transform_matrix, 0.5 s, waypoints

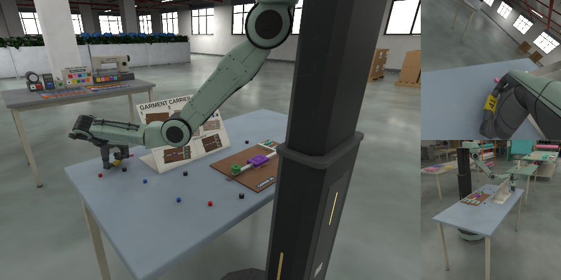R 629 264 858, 2 -3 -100, 42 -91 3, 20, tips 23 28 128, 23 83 129, 8 52 85, -13 48 76. Base. Camera -352 610 1387, 67 -62 -40, -68 -73 0
matrix: 0.906 0.423 0.018 0.629 0.423 -0.906 -0.030 0.264 0.004 0.035 -0.999 0.858; gripper: 0.020; thumb: 0.023 0.028 0.128; index: 0.023 0.083 0.129; middle: 0.008 0.052 0.085; ring: -0.013 0.048 0.076
base: 0.000 0.000 0.000

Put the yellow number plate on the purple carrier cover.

matrix: 0.735 0.678 0.002 0.596 0.678 -0.735 -0.003 0.290 -0.001 0.003 -1.000 0.903; gripper: 0.005; thumb: 0.022 0.033 0.128; index: 0.024 0.077 0.128; middle: 0.008 0.052 0.078; ring: -0.013 0.049 0.070
